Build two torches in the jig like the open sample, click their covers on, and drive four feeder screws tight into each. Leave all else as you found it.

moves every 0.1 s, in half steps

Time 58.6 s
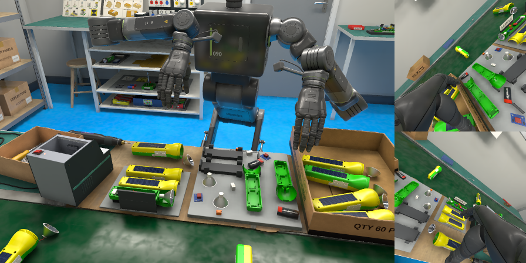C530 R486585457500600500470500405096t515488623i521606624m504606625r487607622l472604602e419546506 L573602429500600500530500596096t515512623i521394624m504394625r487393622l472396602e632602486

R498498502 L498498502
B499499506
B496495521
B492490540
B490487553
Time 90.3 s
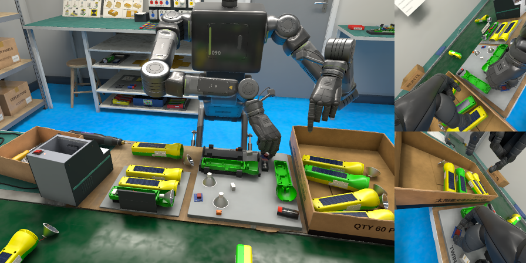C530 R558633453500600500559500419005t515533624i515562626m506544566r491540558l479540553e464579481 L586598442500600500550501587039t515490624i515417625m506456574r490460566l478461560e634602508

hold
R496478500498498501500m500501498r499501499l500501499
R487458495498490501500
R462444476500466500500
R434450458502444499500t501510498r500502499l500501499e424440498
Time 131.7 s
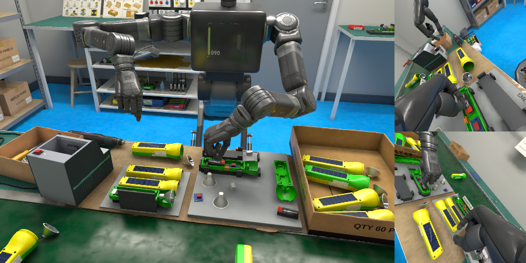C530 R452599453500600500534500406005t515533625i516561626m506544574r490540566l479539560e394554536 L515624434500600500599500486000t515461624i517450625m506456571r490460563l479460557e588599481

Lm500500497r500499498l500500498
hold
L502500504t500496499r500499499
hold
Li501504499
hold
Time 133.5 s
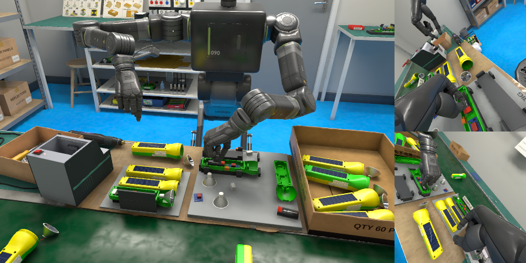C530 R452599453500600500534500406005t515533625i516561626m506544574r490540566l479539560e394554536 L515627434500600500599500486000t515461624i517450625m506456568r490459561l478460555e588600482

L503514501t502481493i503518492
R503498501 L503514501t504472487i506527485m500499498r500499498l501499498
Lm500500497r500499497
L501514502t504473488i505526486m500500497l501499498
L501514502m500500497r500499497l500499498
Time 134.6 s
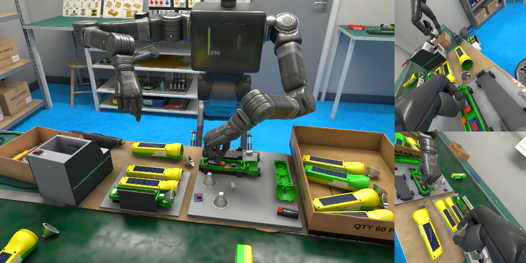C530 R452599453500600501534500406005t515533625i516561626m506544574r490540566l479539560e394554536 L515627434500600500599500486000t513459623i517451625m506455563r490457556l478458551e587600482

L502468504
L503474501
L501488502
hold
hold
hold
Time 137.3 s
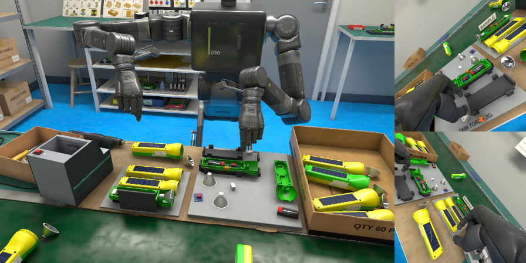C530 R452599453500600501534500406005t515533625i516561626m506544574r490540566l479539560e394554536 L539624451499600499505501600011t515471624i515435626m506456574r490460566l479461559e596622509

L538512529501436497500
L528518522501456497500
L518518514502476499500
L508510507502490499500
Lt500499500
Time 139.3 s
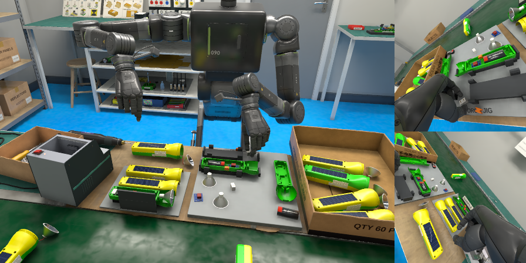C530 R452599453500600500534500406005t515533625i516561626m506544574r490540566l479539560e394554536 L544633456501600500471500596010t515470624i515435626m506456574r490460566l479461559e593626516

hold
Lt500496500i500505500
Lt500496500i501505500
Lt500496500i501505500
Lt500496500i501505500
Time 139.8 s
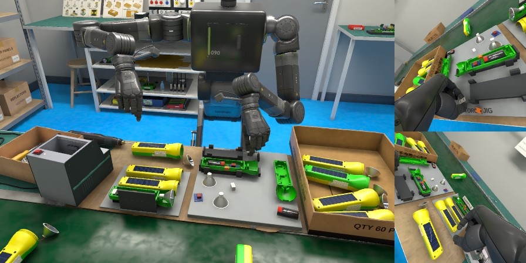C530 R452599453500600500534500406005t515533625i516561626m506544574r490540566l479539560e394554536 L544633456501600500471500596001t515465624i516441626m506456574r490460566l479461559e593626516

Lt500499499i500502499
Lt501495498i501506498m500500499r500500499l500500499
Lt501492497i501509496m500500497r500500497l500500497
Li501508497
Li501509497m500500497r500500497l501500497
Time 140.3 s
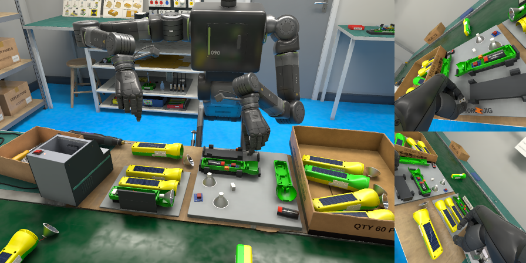C530 R453599453500600500534500406005t515533625i516561626m506544574r490540566l479539560e394554536 L544633456501600500471500596000t515464624i516443625m506456572r490460563l479461557e593626516

Lm500500497r500500497
Lm500500497l501499498
Lt501492498m500500497r500500497l500499498
hold
L502496499m500500497r500499497l500500498
L502478499500504500500
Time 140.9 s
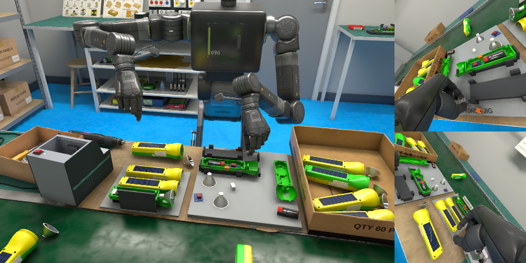C530 R453599453500600500534500406005t515533625i516561626m506544574r490540566l479539560e394554536 L544632455501600500471500596000t515464624i516443625m507456566r490460558l479460553e593626516

L497454499500512500500m500500497l500499498
L481434491501542497500
L463428482501572493500m500499498r499499499e520456424
L451442475499590489500e532450421
L444466471498594490500e527454439
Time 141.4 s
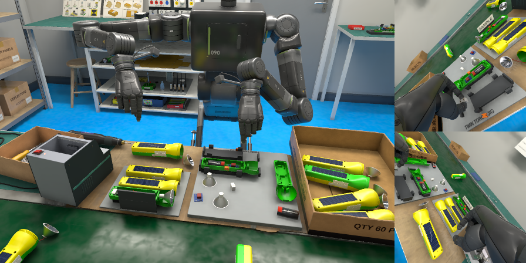C530 R453599453500600500534500406005t515533625i516561626m506544574r490540566l479539560e394554536 L536618451506600498523500597000t515464624i516443625m507455563r490459557l478459551e596618503

L441486473498594490500m500500499r500498499l500499499
L441492473495594494500
L442496474493594494500
L443498472491596495500
L440502471492596497500
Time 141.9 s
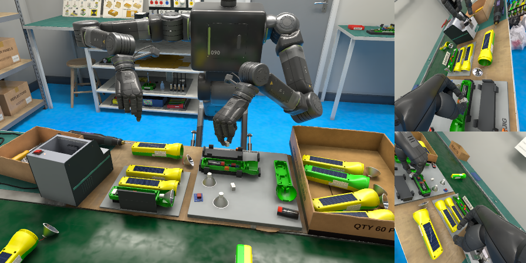C530 R453599453500600500534500406005t515533625i516561626m506544574r490540566l479539560e394554536 L521616444508599487587500549000t515464624i516443625m507455563r490457556l478458551e598609492

L439504469493594499500
L436510468491586500500
L438518467490576502500
L458530480495552503500
L481538491496528502500
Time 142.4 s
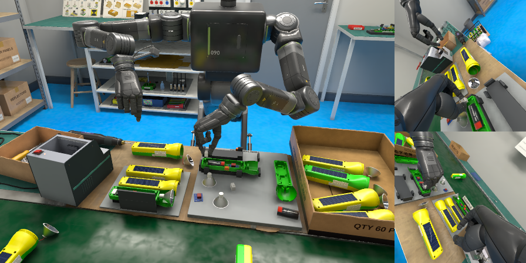C530 R452599453500600501534500406005t515533625i516561626m506544574r490540566l479539560e394554536 L507621436497598479599500489000t515464624i516443625m507455563r490457556l478458551e591600483

L497528499
hold
hold
hold
hold
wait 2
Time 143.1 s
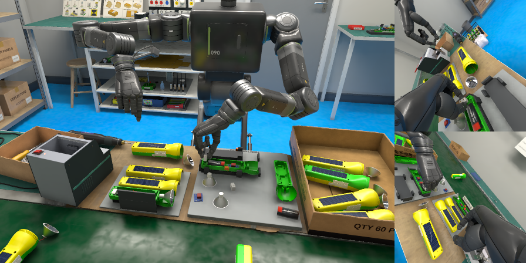C530 R452599453500600500534500406005t515533625i516561626m506544574r490540566l479539560e394554536 L506624436497598478599501487000t515464624i516443625m507455563r490457556l478458551e590601483

L501500502503500501500
L500502500506498499500
L498506501506498499500
L500506500
L501506502503500501500
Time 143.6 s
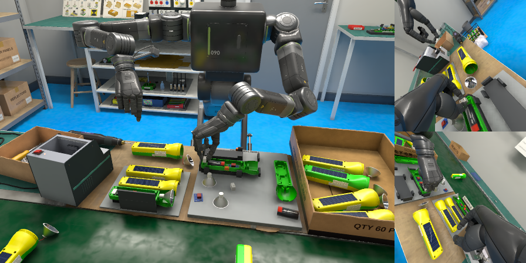C530 R452599453500600501534500406005t515533625i516561626m506544574r490540566l479539560e394554536 L506626436497598482599501488000t515464624i516443625m507455563r490457556l478458551e589601483

L502502504504500500500
L502500504513500499500
L501498497521500497500
L501500493525500497500
L501500493523500498500
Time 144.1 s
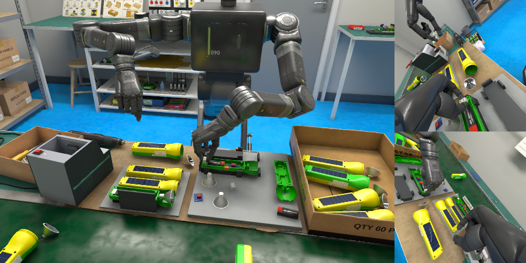C530 R452599453500600500534500406005t515533625i516561626m506544574r490540566l479539560e394554536 L506627436499600497599501488000t515464624i516443625m507455563r490457556l478458551e586599481

L503500496517500499500
L502498499
hold
hold
Lt501495499i501504499
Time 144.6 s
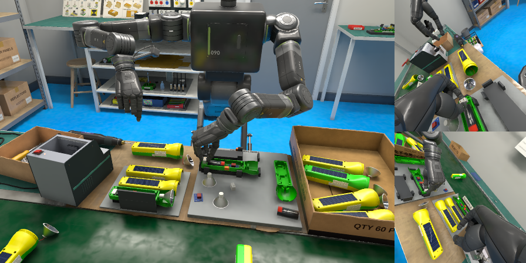C530 R453599453500600500534500406005t515533625i516561626m506544574r490540566l479539560e394554536 L506627435499600502599501488000t515464624i516443625m507455563r490457556l478458551e583597480

Lt500499500i500501500
Lt500501500i500499500
Lt500502500i500499500
Lt500502500i500498500
Lt500503500i499498500
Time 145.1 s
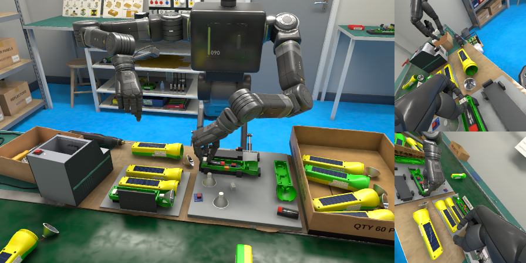C530 R452599453500600500534500406005t515533625i516561626m506544574r490540566l479539560e394554536 L506627435499600502599501488003t515466624i516441626m507455563r490457556l478458551e583597480

hold
Lt500503500
hold
hold
L501496502
L501490502
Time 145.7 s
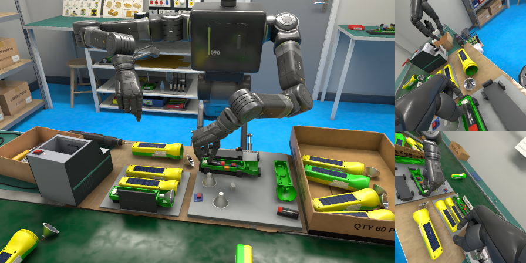C530 R452599453500600500534500406005t515533625i516561626m506544574r490540566l479539560e394554536 L506627435499600502599501488007t515469624i515440626m507455563r490457556l478458551e583597480

L501484502t500499500i500499500m500500502r500501501l500501501
L503480501r500500503l501503503
L503480501m500501507r500501504l501502505
Lm500501504r500503504l500501503
Lm499501507r500502505l500499504
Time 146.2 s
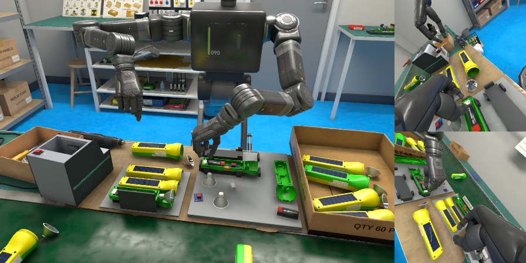C530 R453599453500600500534500406005t515533625i516561626m506544574r490540566l479539560e394554536 L506623435499600502599501488006t515468624i515439626m507456568r490459560l478460555e583596479

Lm499500505r500501505l501501504
Lm500500505l501501504
Lr500500502
Lm500500501r500500501
Lr500500501
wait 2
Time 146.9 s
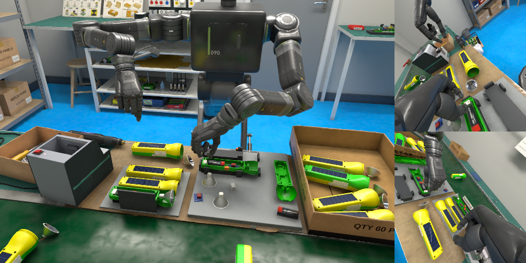C530 R452599453500600500534500406005t515533625i516561626m506544574r490540566l479539560e394554536 L506623435499600502599501488006t515468624i516439626m506457574r490460566l479461559e583596479

L514494498t500504500i499496499
L530492493499500498500t500510500i499490499
L555494485496500497500t500515500i500485500
L573498481496500497500t500517500i500482500
L585502478496500497500t500517500i500482500
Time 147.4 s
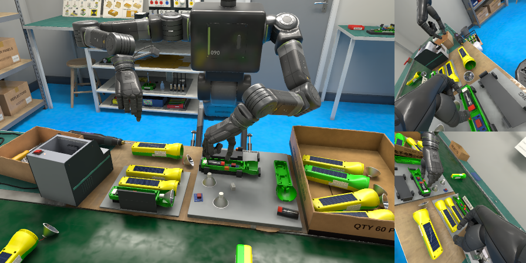C530 R453599453500600500534500406005t515533625i516561626m506544574r490540566l479539560e394554536 L518623432501600500599499488032t515485625i515420625m506456574r490460566l479461559e590596479

L584500476496502495500t500513500i500487500
L586500475495502494500
L584500476495500494500
L584500476496500495500
L584500476494500496500
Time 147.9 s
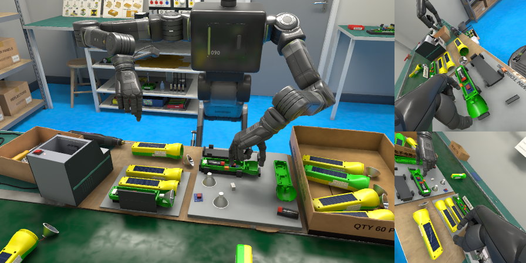C530 R453599453500600500534500406005t515533625i516561626m506544574r490540566l479539560e394554536 L539623425505600496599494487047t515496624i515411625m506456574r490460566l479461559e602594481

L586500475493500494500
L584502476495502494500
L578500479
L568500481496500497500
L550506488
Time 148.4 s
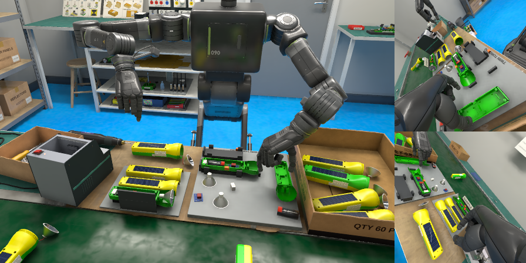C530 R453599453500600500534500406005t515533625i516561626m506544574r490540566l479539560e394554536 L558624419509599492599490487047t515496624i515411625m506456574r490460566l479461559e611592482

L530510493
L514508498
hold
hold
hold
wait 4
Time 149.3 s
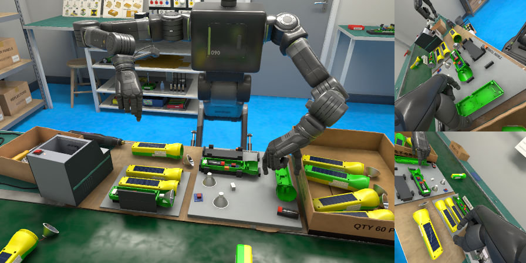C530 R453599453500600500534500406005t515533625i516561626m506544574r490540566l479539560e394554536 L561625418509599492599490487047t515496624i515411625m506456574r490460566l479461559e613592483

L499518503
L498536501500502500500
L499536503
L501520502
L503508501
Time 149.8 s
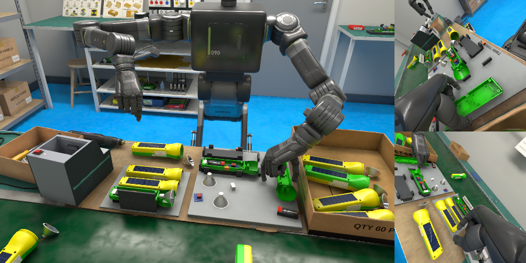C530 R453599453500600501534500406005t515533625i516561626m506544574r490540566l479539560e394554536 L560632418509599492599490487047t515496624i515411625m506456574r490460566l479461559e612594484

L503502501
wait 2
Lt500495500i500505500
L504496500
L507496501i500505500
L507496501t500496500i500505500
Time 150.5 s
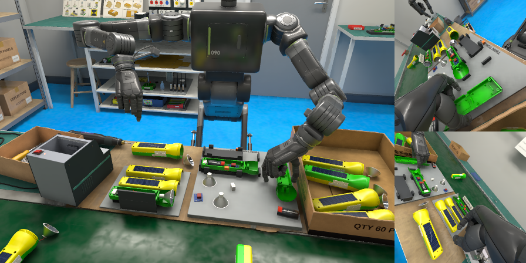C530 R453599453500600500534500406005t515533625i516561626m506544574r490540566l479539560e394554536 L561632418509599492599490487040t515492624i515416625m506456574r490460566l479461559e612594484

L507498501i500505500
Lt500496500i500505500
L507498501t500496500i500505500
Li500505500
L505498502t500496500i500505500
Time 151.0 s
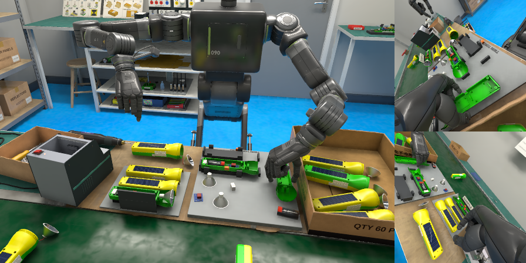C530 R453599453500600500534500406005t515533625i516561626m506544574r490540566l479539560e394554536 L562632418509599492599490487031t515486624i515423625m506457574r490460566l479461559e613594484

L503498501t500496500i500505500
Lt500496500i500505500
Lt500496500i500505500
Lt500495500i500505500
Lt500498499i500503499
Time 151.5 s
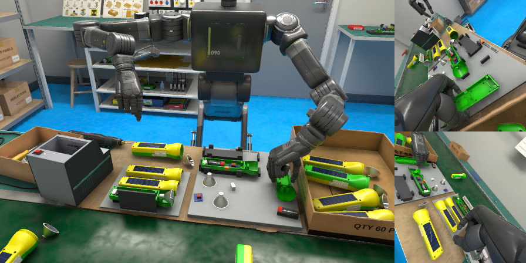C530 R453599453500600500534500406005t515533625i516561626m506544574r490540566l479539560e394554536 L563632418509599492599490487024t515482625i515429626m506457574r490460566l479461559e613593484

Lt501491499i501509498m500500498r500500498l500500499
Lt501485497i502515496m500500497r500500497l501500497
Lt501482497i502517496m500500497r500500497
L501486502500496500500t501482496i502517495m500500497r500500497l501499497
L500466504500492500500m500500497r500500497
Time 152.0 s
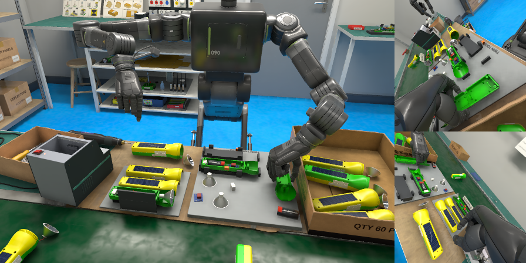C530 R453599453500600501534500406005t515533625i516561626m506544574r490540566l479539560e394554536 L562631418509599492599490488022t515480624i516431625m506456570r490460562l479460556e613593484

L487448515500476500500m500500497r500500497l500500498
L467440538502446499500m500500497r500500497l500500498
L448450555504422500500
L441468563504414503500m500500497r500499497l500499498
L440488561504410503500
